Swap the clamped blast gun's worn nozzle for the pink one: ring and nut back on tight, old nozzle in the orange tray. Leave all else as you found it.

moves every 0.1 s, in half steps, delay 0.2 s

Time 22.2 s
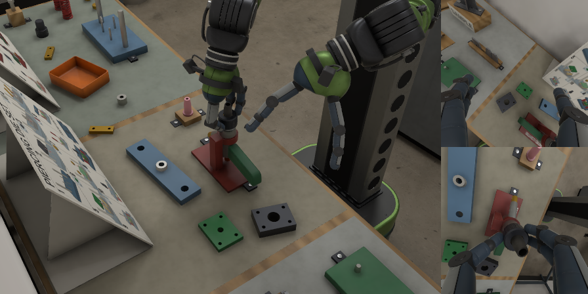C544 R500675450511597520548477584035t500473644i512524646m488526647e526606536 L528647400462576448409481537126t500575645i512426647m488426647e602634497

hold
R500498503500500500500t500499500
Ri500501499
hold
R500498503500514500500
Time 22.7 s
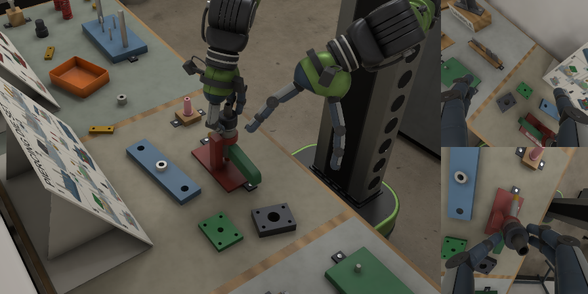C544 R501675449511597520547477585041t500470644i512528646m488529647e526607536 L528647400462577448409481537126t500575645i512426647m488426647e602634497

R498498504500538500500i500502500m500501500
R498496504500560500500t500498501i500502501m500502500
R496496505500572500500i500502501
R498498507498590501500
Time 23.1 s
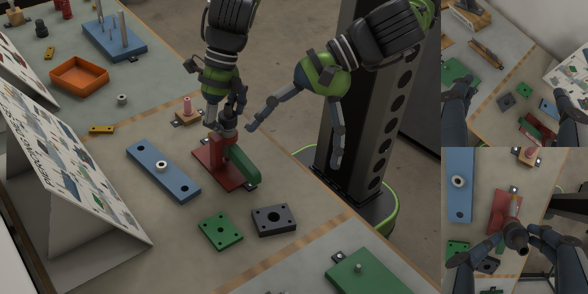C544 R500675449513597519556477579042t500470644i512529646m488530647e526606536 L528647400462577448409481537126t500575645i512426647m488426647e602634497

R499498508501616502500t500499500i500501500
R499498508501638502500t500499500
R499496508500652503500
R499498508500656503500
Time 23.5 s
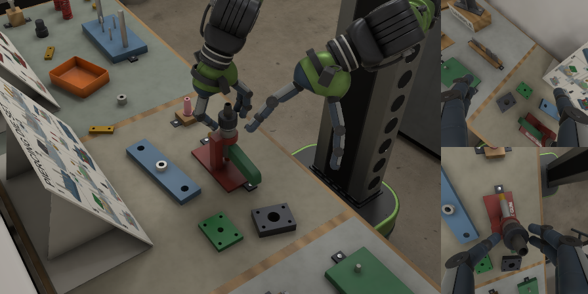C544 R500675450522597510589476539046t500468645i512531646m488531647e527605535 L528647400462577448409481537126t500575645i512426647m488426647e602634497

R499498508500658503500
R500496507501658502500
R502496509501658502500
R504496509503658500500
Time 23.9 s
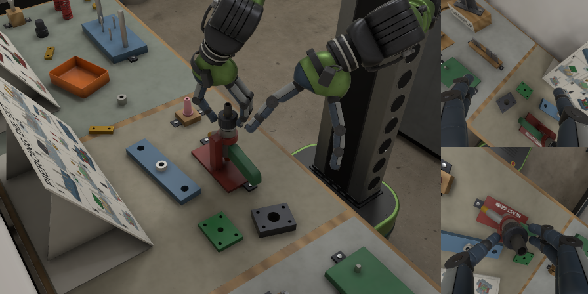C544 R500675450521597489587477456046t500468645i512531646m488531647e526601531 L528647400462577448409481537126t500575645i512426647m488426647e602634497

R504498509503658500500
R504496509502660499500
R504496509502660499500
R505498506502658499500
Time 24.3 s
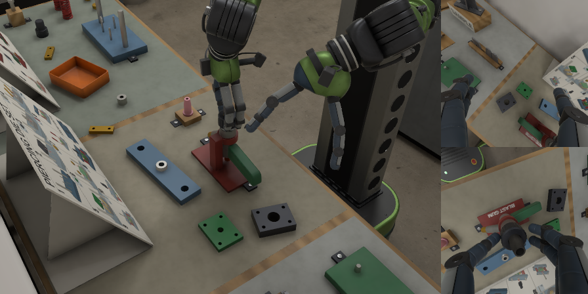C544 R501675450505597477520477405046t500468645i512531646m488531647e524595527 L528647400462577448409481537126t500575645i512426647m488426647e602634497

R506498505502658499500
R505496504502658499500
R505496504502660499500
R504498502500660497500
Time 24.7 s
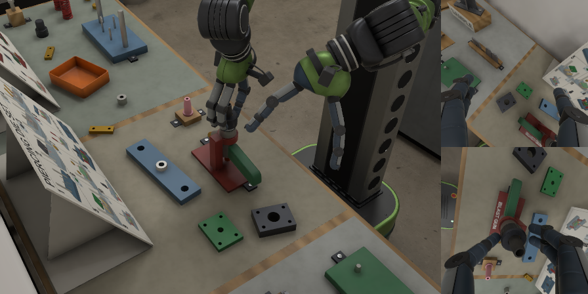C544 R501675450485597482438476425046t500468645i512531646m488531647e523594527 L527647400462577448409481537126t500575645i512426647m488426647e602634497

R503498500499658498500
R503498500499658498500
R502496499499658498500
R500498500499660498500
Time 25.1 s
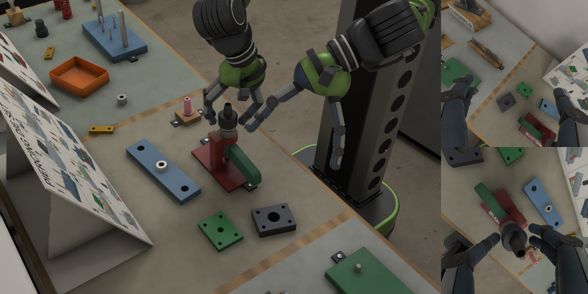C544 R501675449476597501403476502046t500468645i512531646m488531647e522598530 L528647400462577448409481537126t500575645i512426647m488426647e602634497

R499498498497660500500
R498498501497658500500t500508500i500492500m500495500
R497498500497658500500t500510500i500490500
R499498498497630500500t500505500i500496500m500495500
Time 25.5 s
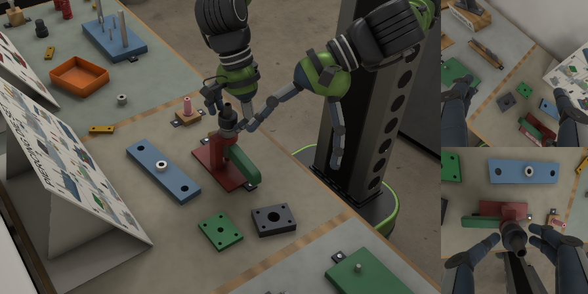C544 R501675449484597518433476570046t500468645i512531646m488531647e524603534 L528647400462577448409481537126t500575645i512426647m488426647e602634497

R499498498496582501500t500499500i500496500m500495500
Rt500501500i500499500m500499500
R502498503498514501500t500513496i500490497m500490497
R505498504500478500500t500524491i500482494m500482494
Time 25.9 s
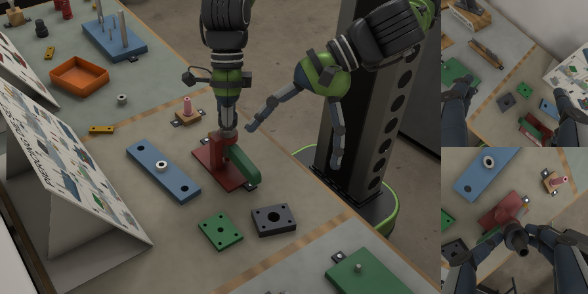C544 R500675449501597523501477597037t500473646i512525647m488528647e525606536 L527647400462577448409481537126t500575645i512426647m488426647e602634497

R508498504501428502500t500528487i500477492m500476492
R509496506500382500500t500526489i500478493m500478493
R509496508500356500500t500525490
R507496510499344498500t500524490i500479493m500479493
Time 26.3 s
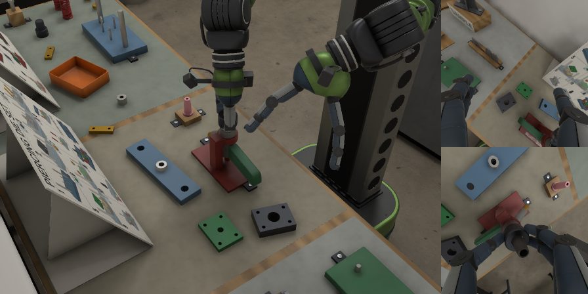C544 R500675449496597522484477596031t500477644i512524646m488526646e525606536 L527647400462577448409481537126t500575645i512426647m488426647e602634497

R506496511500340497500i500480493
R504496512500340497500t500523491m500480494
R502496513502340499500i500481493m500481494
R500496513502340499500
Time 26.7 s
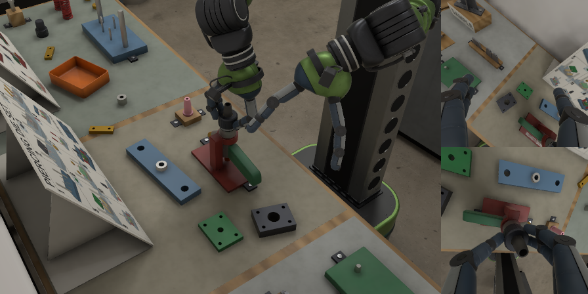C544 R501675449480597511417477550031t500476644i512523646m488525646e524604535 L528647400462577448409481537126t500575645i512426647m488426647e602634497

R500496513502340499500
R497496512502340499500
R494496512503340500500
R491496512503340500500
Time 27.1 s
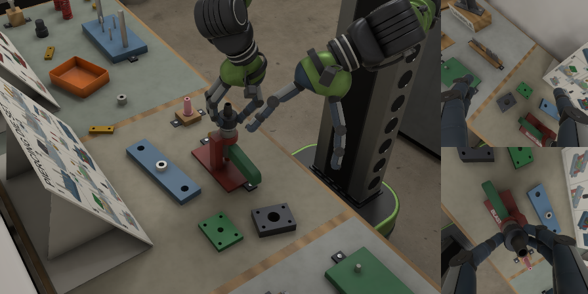C544 R502675449477597493406476477031t500475644i512522646m488525646e523599531 L528647400462576448409481537126t500575645i512426647m488426647e602634497

R490496510503340500500
R489496506503340500500
R488496504501340502500
R488496501500340503500
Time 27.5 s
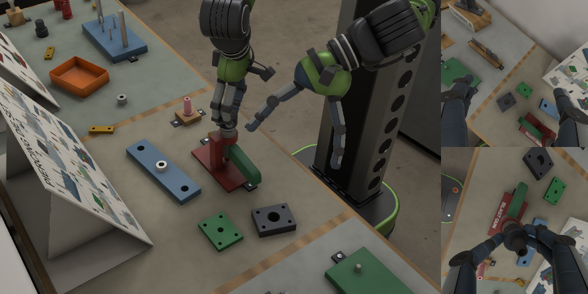C544 R502675450494597477469477408031t500475644i512522646m488524646e523595527 L528647401462576448409481537126t500575645i512426647m488426647e602634497

R488496501500340503500
R489496498500340503500
R489496496500340503500
R491496494498340504500
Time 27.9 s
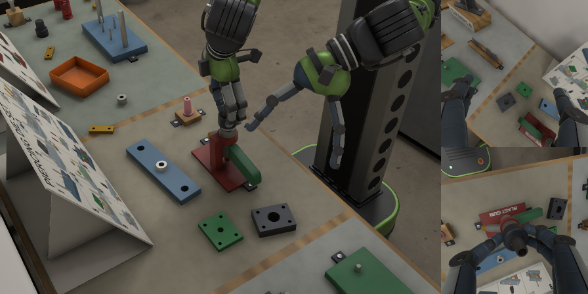C544 R501675451514597481553476418031t500475644i512522646m488524646e524596528 L527647401462576448409481538126t500575645i512426647m488426647e601634496

R494496492497340502500
R497496492497340502500
R498496491497340502500
R501496492496340501500
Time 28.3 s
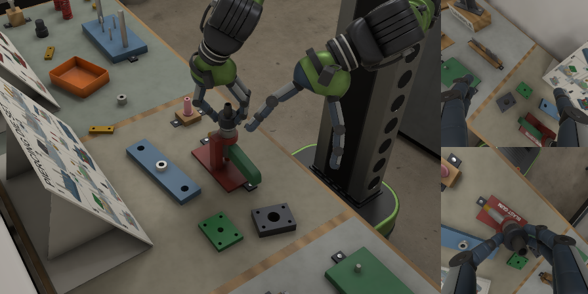C544 R500675450524597499597476490031t500475644i512523646m488525646e526601531 L527647401462576448409481538126t500575645i512426647m488426647e601634496

R502496493496340501500
R504496495496366501500t500513496i500490497m500491497
R504496495496412501500t500501500i500499500m500499500
Rt500498500i500501500m500501500
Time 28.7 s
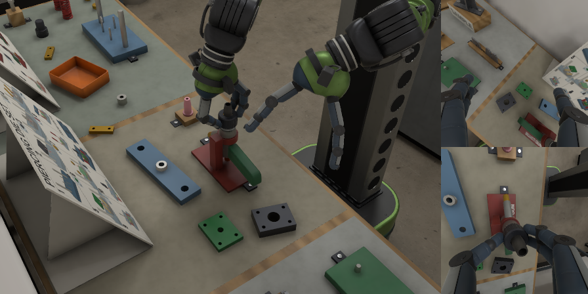C544 R500674450516597517568476569031t500475644i512523646m488525646e526605535 L527647400462577448409481538126t500575645i512426647m488426647e602634497

Rt500497500i500502500m500502500
Rt500496500i500502500m500503500
Rt500495500i500505499m500504499
Rt500496501i500505500m500503500
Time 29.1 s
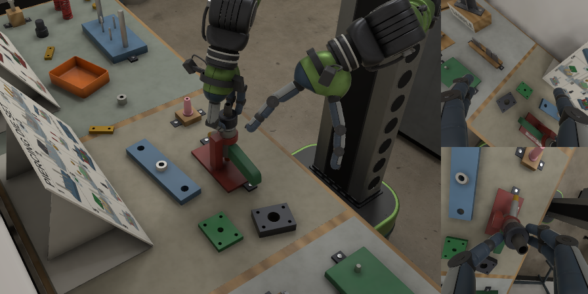C544 R501674449510597520547478585037t500473644i512527647m488528647e526607536 L528647400462576448409481537126t500575645i512426647m488426647e602634497

Ri500504499m500502500
Ri500501500
Rt500499500
R500498507
hold
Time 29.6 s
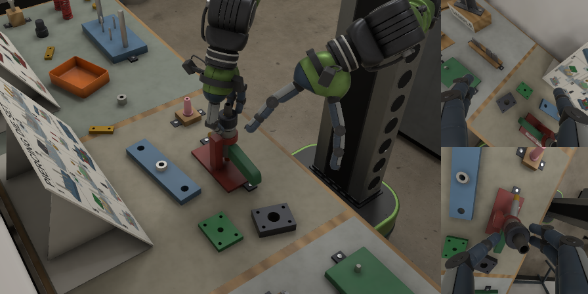C544 R500674449511597520547478586046t500468645i512532646m488531646e526607536 L528647400462577448409481537126t500575645i512426647m488426647e602634497

hold
hold
hold
R500498503500524500500
R499498506500550500500
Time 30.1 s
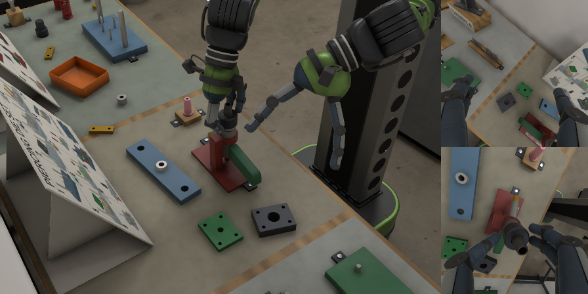C544 R500674449511597520547478586047t500468645i512532646m488531646e526607537 L528647400462577448409481537126t500575645i512426647m488426647e602634497

R499498506500570500500
R499498506500582500500
R499498506500604500500
R498498507500628500500
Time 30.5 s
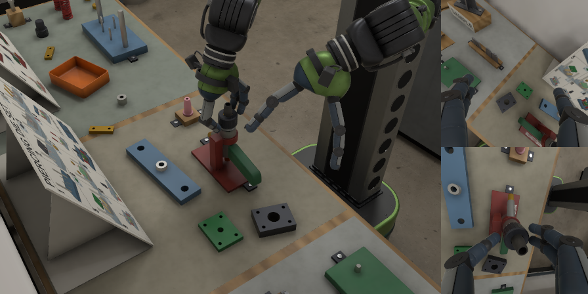C544 R500674450516597516568477570047t500467645i512532646m488531646e526607536 L528647400462577448409481537126t500575645i512426647m488426647e602634497

R499498508501646502500
R499498508501654502500
R499498508501658502500
R500498510501658502500
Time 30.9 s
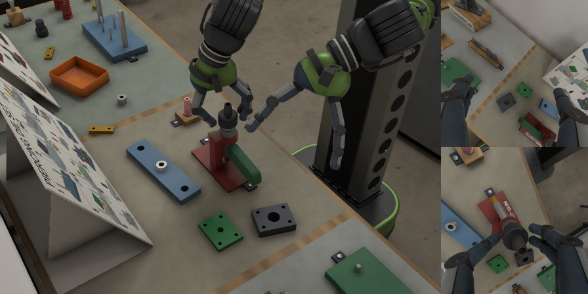C544 R500674450524597502597476509047t500467645i512532646m488531646e527604534 L528647400462577448409481537126t500575645i512426647m488426647e602634497

R502496509502658503500
R502496509502658503500
R503496508501658502500
R504496509503658500500
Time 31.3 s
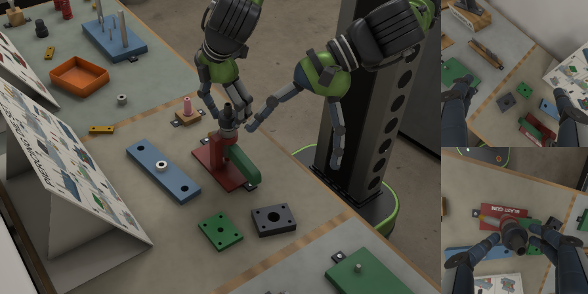C544 R501675450516597483567476430047t500467645i512532646m488531646e526599530 L528647400462577448409481537126t500575645i512426647m488426647e602634497

R506498508502658499500
R505496506502658499500
R505498506502660499500
R505498506502660499500
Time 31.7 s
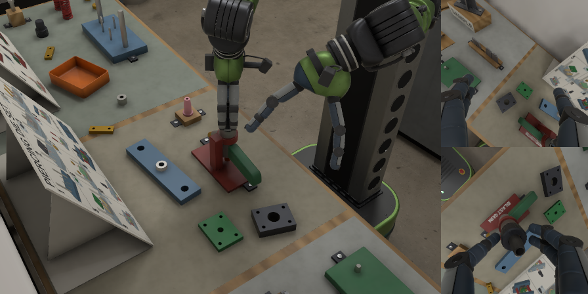C544 R501674450497597477488476404047t500467645i512532646m488531646e524595527 L528647400462577448409481537126t500575645i512426647m488426647e602634497

R505498504502658499500
R504496502500658497500
R504496499499658498500
R503498500499660498500
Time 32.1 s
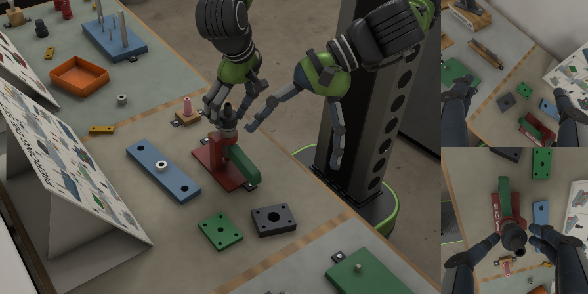C544 R501675450480597488417476450047t500467645i512532646m488531646e522596528 L528647400462577448409481537126t500575645i512426647m488426647e602634497

R503498500499660498500
R500498500499660498500
R500498500499658498500
R498498501497658500500t500504500i500496500m500496500
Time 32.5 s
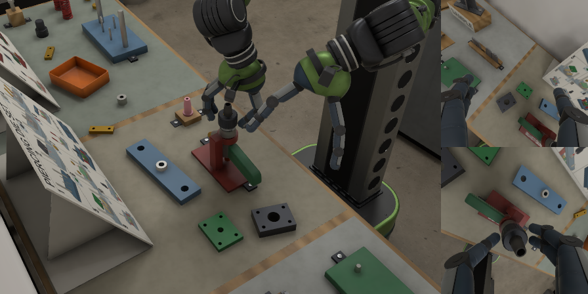C544 R501674449478597509409476534047t500467645i512532646m488531646e523601532 L528647400462577448409481537126t500575645i512426647m488426647e602634497

R499498498497658500500t500510500i500490500m500495500
R497498500496650501500t500504500i500495500
R499496498496608501500t500499500i500495500m500495500
Rt500497500i500497500m500495500
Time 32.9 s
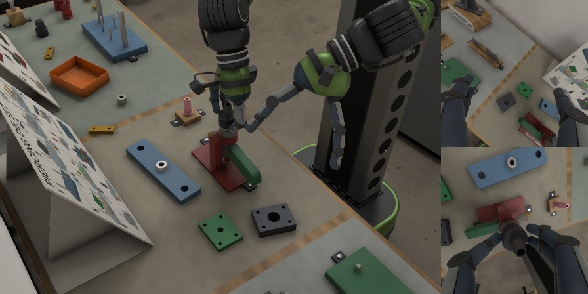C544 R501674450493597523469476592038t500472645i512526646m488527646e524605535 L528647400462577448409481537126t500575645i512426647m488426647e602634497

R501498502498524501500t500506499i500496499m500496499
R504498502500500500500t500519494i500488496m500487496
R507498502500452500500t500529489i500480493m500479493
R508498504500402500500t500528488i500478492m500477492
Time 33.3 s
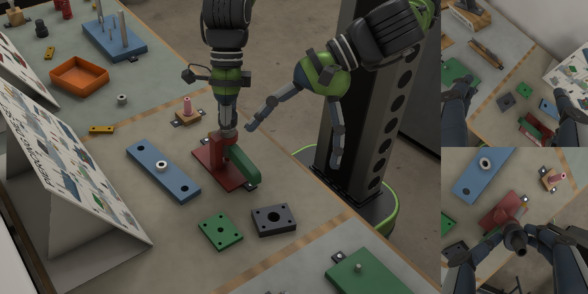C544 R500674449501597522504478597036t500471645i512524647m488526647e525607537 L527647400462577448409481538126t500575645i512426647m488426647e602634497

R509496506500366500500i500478492m500477492
R510496507500348500500t500525489
R509496508499342498500t500525490i500480493m500478492
R507496510500340497500t500524491m500479493
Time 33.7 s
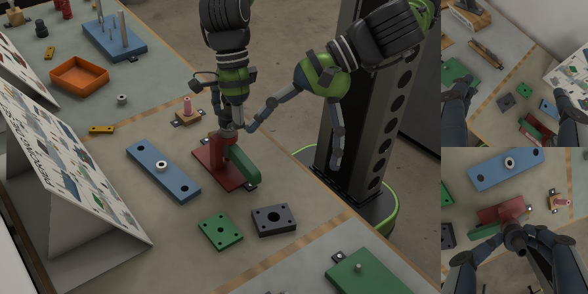C544 R501675449491597521465477591031t500476644i512522646m488525646e525606536 L527647400462577448409481537126t500575645i512426647m488426647e602634497

R506496511500340497500
R502496513500340497500i500481493
R500496513503340498500
R498496514503340498500
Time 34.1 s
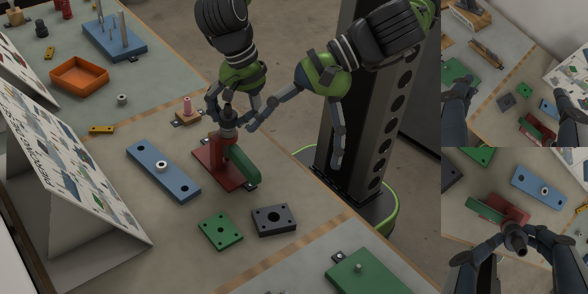C544 R501674449477597504405476520031t500476644i512522646m488525646e523602533 L528647400462577448409481537126t500575645i512426647m488426647e602634497

R497496512503340500500
R494496512503340500500
R491496512503340500500t500523491m500481493
R490496510503340500500
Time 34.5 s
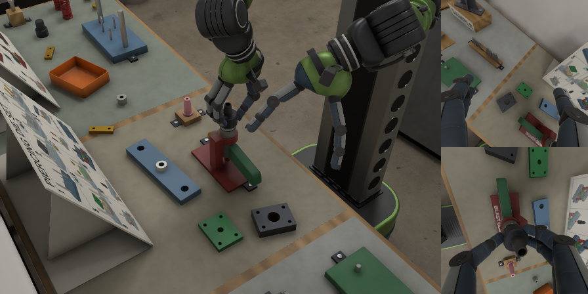C544 R502674450482597484425477438031t500475644i512522646m488525646e522597529 L528647400462576448409481537126t500575645i512426647m488426647e602634497

R489496506503340500500
R489496506501340502500
R490496503500340503500t500525491m500481494
R488496501500340503500
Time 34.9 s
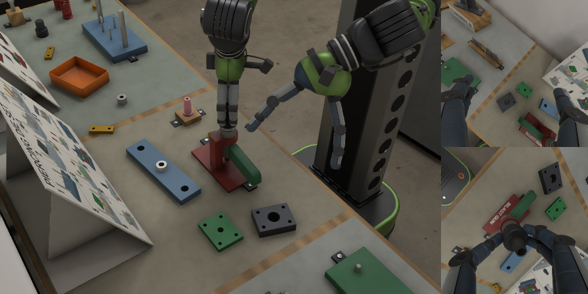C544 R502674450499597477491477403031t500475644i512522646m488524646e523594527 L528647400462576448409481537126t500575645i512426647m488426647e602634497

R489496498500340503500
R489496496500340503500
R492496493498340504500
R494496492497340502500
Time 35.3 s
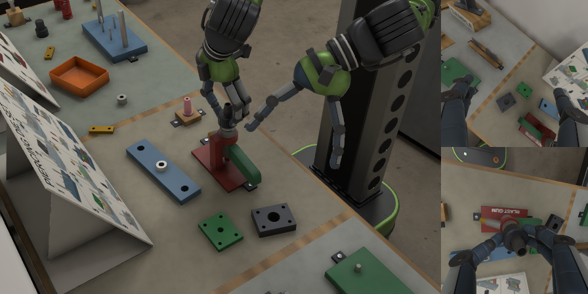C544 R501674451519597487577476440031t500475644i512522646m488524646e525598529 L527647401462576448409481538126t500575645i512426647m488426647e601634497

R497496492497340502500
R500496493496340501500
R502496493496340501500
R504496492496348501500t500518494i500486495m500485495
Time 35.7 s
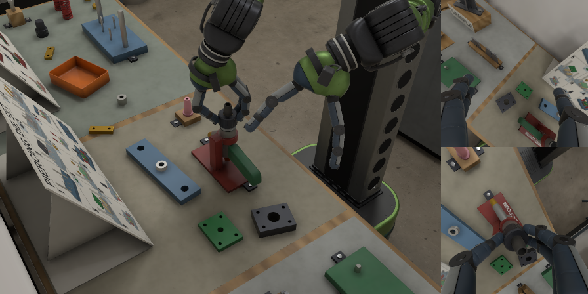C544 R500674450523597504596476512031t500475644i512522646m488525646e526603533 L527647401462577448409481538126t500575645i512426647m488426647e601634496

R504496495496388501500t500506499i500495499m500495499
Rt500499500i500501500m500501500
R502496499497474500500t500498500i500501500m500502500
Rt500497500i500502500m500503500
